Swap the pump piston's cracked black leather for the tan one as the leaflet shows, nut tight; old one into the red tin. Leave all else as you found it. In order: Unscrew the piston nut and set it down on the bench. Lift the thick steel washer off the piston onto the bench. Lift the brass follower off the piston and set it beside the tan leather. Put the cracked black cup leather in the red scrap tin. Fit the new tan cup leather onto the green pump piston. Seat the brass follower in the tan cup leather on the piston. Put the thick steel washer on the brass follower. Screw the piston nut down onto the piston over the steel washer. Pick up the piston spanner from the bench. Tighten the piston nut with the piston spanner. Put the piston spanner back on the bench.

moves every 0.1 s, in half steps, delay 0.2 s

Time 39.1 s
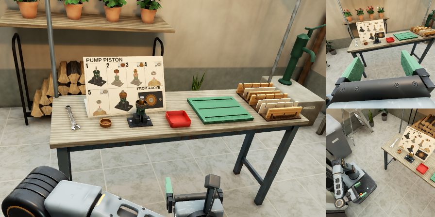C532 R538621359488507599599489513094e462613330

hold
R500496500
R500488500e500488500
R500478500e500476500
R500468500e500464500
R500458500e500460500
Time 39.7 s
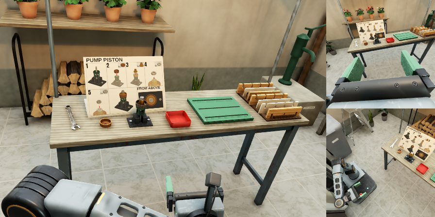C532 R538618359488507599598489513094e462610330

R500448500e500458500
R500450500e500458500
R500454500e500458500
R500456500e500458500
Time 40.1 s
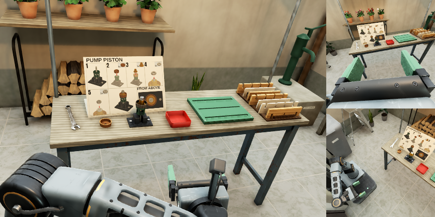C532 R538608359488507599598489513094e462602330

R500456500e500458500
R500460500e500458500
R500460500e500458500
R500460500e500458500
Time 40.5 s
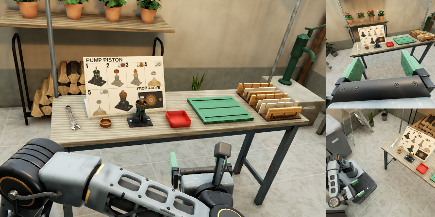C532 R538599359488507599598489513094e462593330

R500458500e500458500
R500458500e500458500
R500456500e500458500
R500458500e500458500
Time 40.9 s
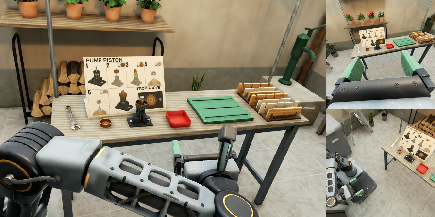C532 R538590359488507599599489513094e462584330

R498460501e500458500
R500460500e500458500
R500458500e500458500
R500458500e500458500
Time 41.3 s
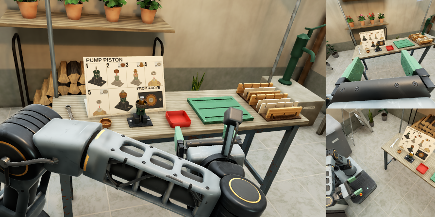C532 R538581359488507599598489513094e462575330

R500458500e500458500
R500464500e500458500
R500474500e500460500
R501486502e500476500
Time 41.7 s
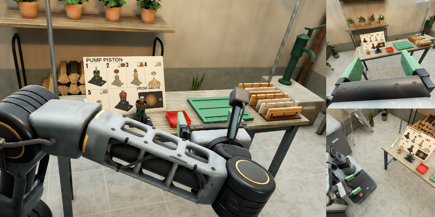C532 R538573359488507599598489513094e462568330

hold
R500498500
hold
hold
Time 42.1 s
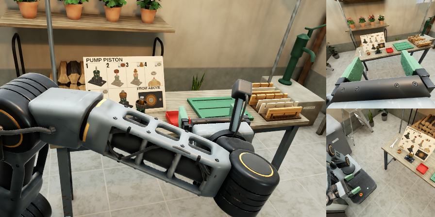C532 R539571359488507599599489513094e463563330

hold
B502500499
B510500495
B522500489
B535499482
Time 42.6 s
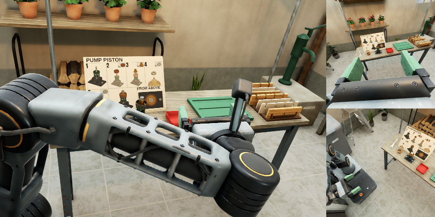C532 R538571359488507599599489513094e462563330

B546499477
B554499473
B561498471
B565498468
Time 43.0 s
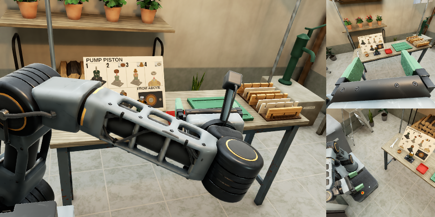C532 R536571370493507600599489507094e458563348

B566498468
R500500500 B564498470
B561498470
B555499474
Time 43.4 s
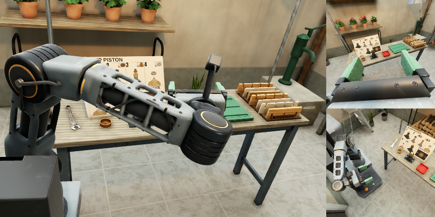C532 R534571386501507600599489499094e455563368

B546499479
B535499483
R501500497 B523500489
hold
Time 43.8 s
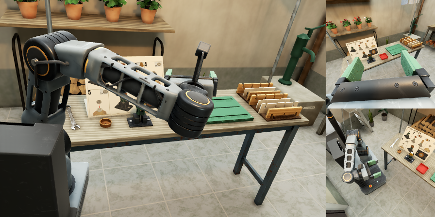C532 R533571402509507599599489491094e453563390

hold
hold
hold
hold
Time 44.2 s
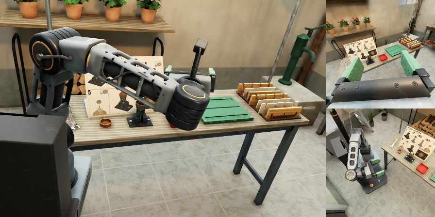C532 R533571405511507599599489490094e452563395

hold
hold
hold
R508520526492494510460
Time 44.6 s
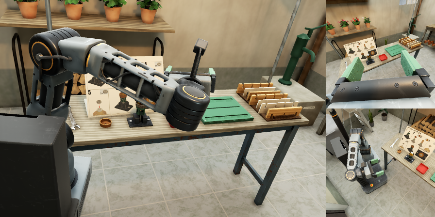C532 R533571405511507599599489490094e452563395

R517542556483488521460
R522560584475482528460
R520572597469480532460
R513578607464480533461
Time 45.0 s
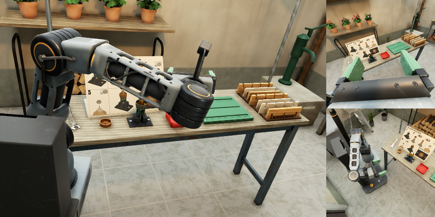C532 R536577413504516599600498496083e456564396

R509582612460480531500
R499584611457480526500
R493586610454480521500
R485584608453480516500
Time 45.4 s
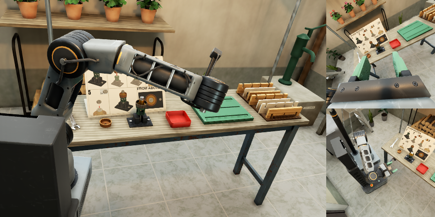C532 R538593435483539590597522508047e464566402

R479582610454480511500
R472582607453482505500
R468580605454482499500
R463578603455482494500
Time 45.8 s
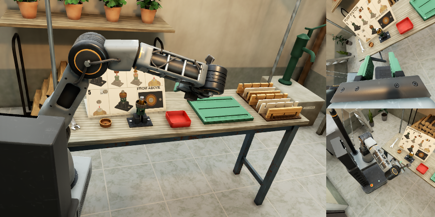C532 R535611459465564569592537512040e470569411

R458576604456482488500
R453572603459482484500
R447568602462482479500
R444564601466480474500
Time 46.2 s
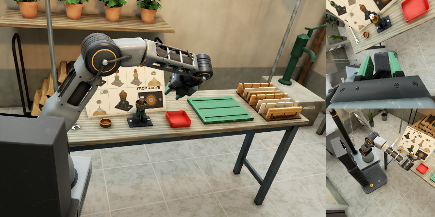C532 R529626478461582543592537512040e472572421

R439558600471480471500
R435554598476480468500
R433548592481480467500
R437538582487482470500
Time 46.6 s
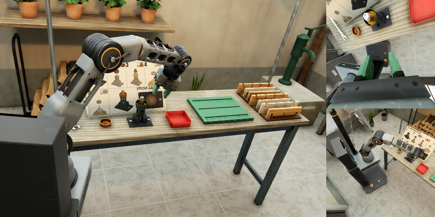C532 R517640500473595515595525517040e470576436

R443530571494484476500
R454522554497488481500
R464516540497490485500
R478508521499494491500
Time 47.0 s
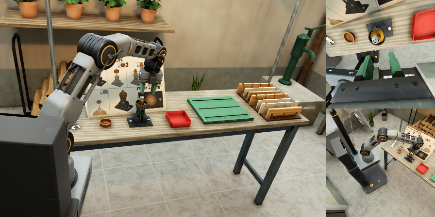C532 R503649520495600501595505529040e462581449

R493502507
hold
hold
R503528498500504500488
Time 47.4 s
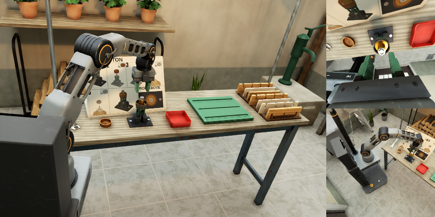C532 R499651524500600500595500533040e460581451

R507552496500506500500
R507554496
R502536499
R500516500
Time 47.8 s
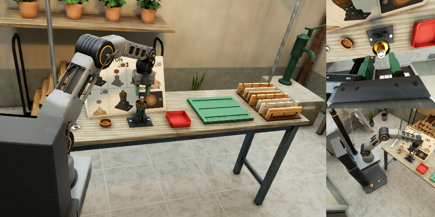C532 R500658523500600500595500530040e462583452

hold
R500500500
R499500498500502500472
hold
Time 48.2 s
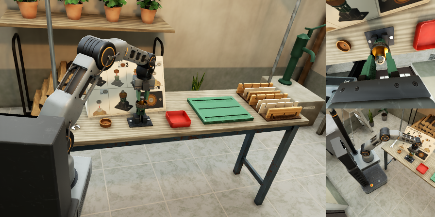C532 R500661523500600500595500530028e462584453

hold
hold
R500500500500494500500
R500500500500482500500
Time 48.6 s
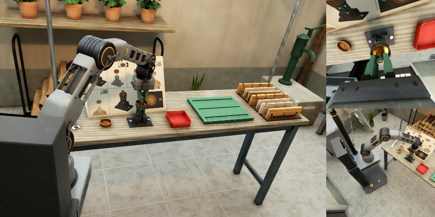C532 R500661523500600500596500529016e462583453

R500500500500468500500
R500500500500456500500
R500500500500460500500
R500500500500478500500
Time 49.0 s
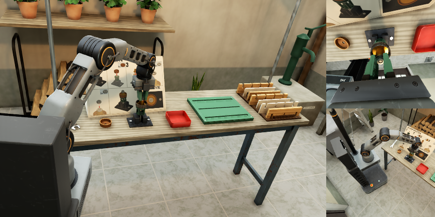C532 R500661523500600500590500544016e462583453

hold
hold
R500500500498454501500
R500500500498408501500
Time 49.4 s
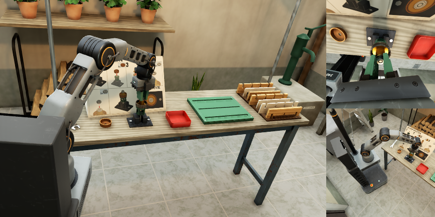C532 R500661523500600500582500557016e462583453

R500500500500388500500
R499500498500386500500
R499500498500386500500
R499500498498388501500
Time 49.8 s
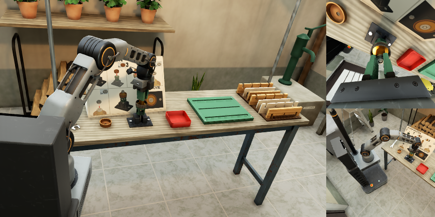C532 R500661523500600500542500591016e462584453

R498500497498388501500
R498500497499386498500
R498500497499386498500
R499500496497386499500
